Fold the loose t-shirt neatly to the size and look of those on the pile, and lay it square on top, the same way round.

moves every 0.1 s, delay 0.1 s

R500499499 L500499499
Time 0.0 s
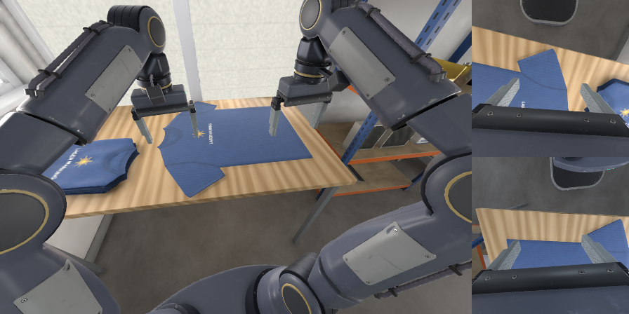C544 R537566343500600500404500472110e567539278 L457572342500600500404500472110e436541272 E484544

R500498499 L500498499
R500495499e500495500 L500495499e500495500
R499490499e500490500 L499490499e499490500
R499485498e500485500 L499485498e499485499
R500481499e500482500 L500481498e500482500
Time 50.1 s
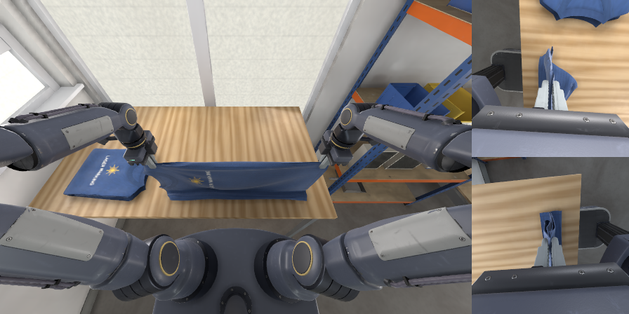C554 R578632334499600500500500400005e580537265 L423632334500600500500500600006e418537265 E500554

R501496494 L499496494
R501496495 L500497495
L500498497
hold
hold
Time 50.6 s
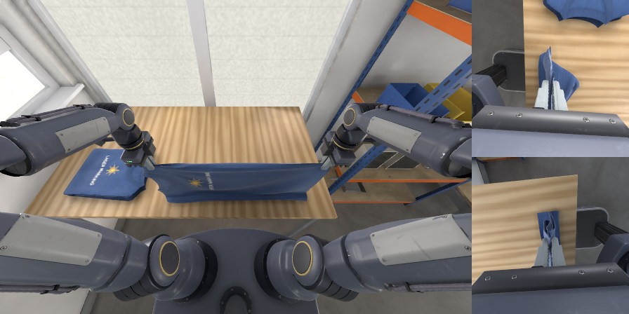C554 R578630332499600500500500400005e580537262 L423630332500600500500500600006e419537262 E500554

hold
hold
hold
R500500500500500499500 L500500500501499501500
R500502501 L499501501
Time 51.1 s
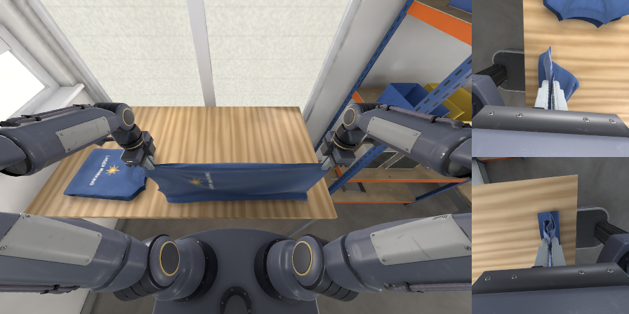C554 R579630332500600500500500400005e580537262 L423630332500600500500500600006e419537262 E500554

R500503503 L499503502
R500504504 L499504503
R500506505499500500500 L500506505499500500500
R500507506 L500507506
R500509507499500500500 L499508508499500500500
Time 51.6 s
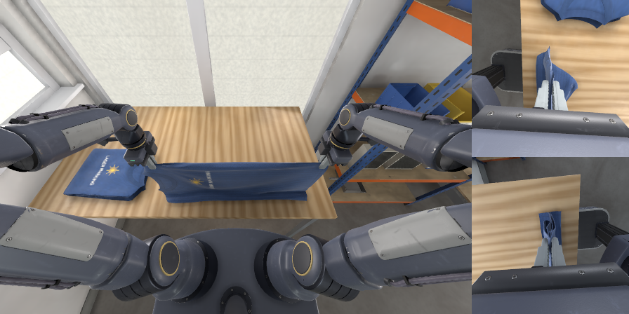C554 R578633335500600499500499400005e581537265 L423633334500600499499501600006e418537265 E500554

R500510508499500500500 L499509509499500500500
R500511509 L500511510499500500500
R500512511499500499500 L500513510499500500500
R501513511498500499500 L500514510498501500500
R501514511498500500500 L499514511
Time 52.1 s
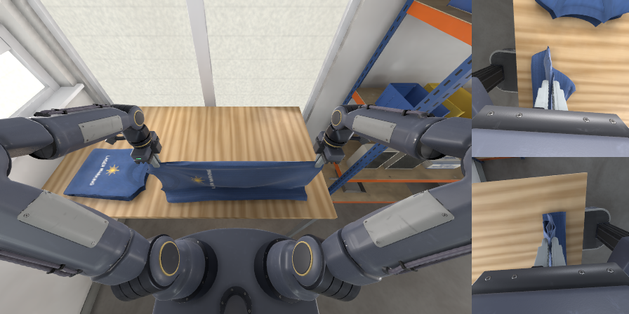C554 R578639340500600497500497400005e582539274 L423639340500600497499503600006e417540274 E500554

R500514510 L499513511499500501500
R500514510499500500500 L500513510499500501500
R500513510498500500500 L500513510498500500500
R500513511 L500514510
R501514511499500500500 L499514511498500500500
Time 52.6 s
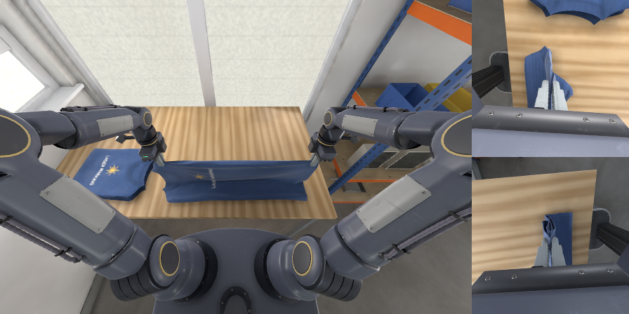C554 R578647346500600493500493400005e583543285 L423647346500600493500507600006e415543284 E500554

R501514510498500499500 L499514510
R500514510 L500514510499500500500
R500514510499500500500 L500514510498500500500
R501514510498500500500 L499514511
R501513510 L499513510499500500500
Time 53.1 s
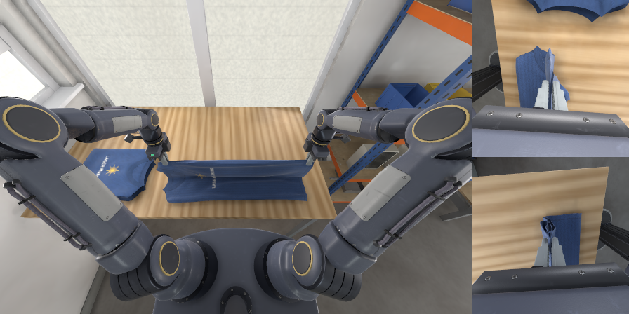C554 R578655352500600490500490400005e584549295 L423655352500599490500510599006e415549295 E500554

R500514510498500500500 L499513510499500500500
R500514510 L500513511498500501500
R501513511499500500500 L500514511
R501513511498500499500 L500514511498500500500
R500513511 L499513510
